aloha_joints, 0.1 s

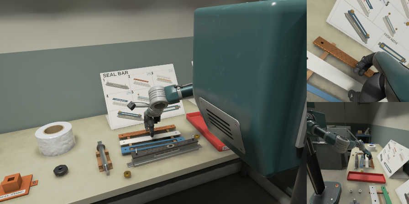R joints 65 14 -93 81 29 -70 86, 594 66 48, 0 2 -100, 100 -8 0, 39, tips 14 19 124, 24 73 125, 7 75 125, -10 42 57, -22 41 52. Torso joints 765. Camera -214 289 526, 89 -27 -37, -31 -95 -5
[1.134, 0.246, -1.631, 1.409, 0.511, -1.217, 1.499, 0.41, 0.014, 0.019, 0.124, 0.024, 0.073, 0.125, 0.007, 0.075, 0.125, -0.010, 0.042, 0.057, -0.022, 0.041, 0.052, 0.765]

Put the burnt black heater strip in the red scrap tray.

[1.188, 0.300, -1.623, 1.560, 0.552, -1.300, 1.511, 0.41, 0.014, 0.020, 0.124, 0.024, 0.073, 0.125, 0.007, 0.075, 0.125, -0.010, 0.041, 0.063, -0.022, 0.040, 0.056, 0.765]
